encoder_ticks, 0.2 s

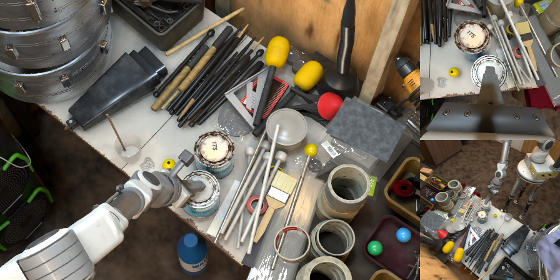R joints -5 54 35 104 67 -20 92, 542 327 89, 45 32 -83, 58 -81 0, 0. Torso joints 292. Camera 549 -250 1547, 2 43 -90, 100 -9 -2
1993,2667,2445,3229,2809,1821,3091,0,292

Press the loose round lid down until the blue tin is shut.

2003,2666,2455,3237,2784,1818,3105,0,292
